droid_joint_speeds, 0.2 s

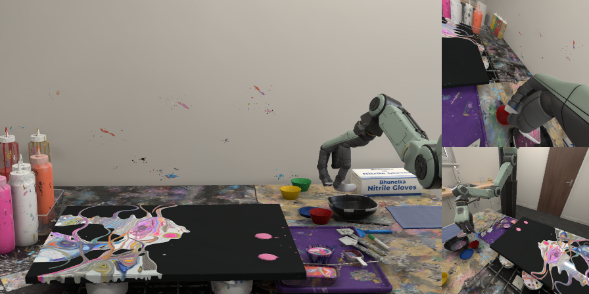R joints 39 43 65 27 -80 -32, 708 -358 138, 3 13 -99, 100 -5 2, 10, tips 19 41 148, 31 70 150, 8 70 150, -14 51 67. Torso joints 649. Camera -254 1140 672, 66 -71 -24, -73 -68 0

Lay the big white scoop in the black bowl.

[0.15, 0.30, -0.73, -0.02, 0.43, -0.27, 1.00, 0.000, 0.000, 0.000, 0.000, 0.000, 0.000, 0.000, 0.000, 0.000, 0.000, 0.000, 0.000, 0.000]
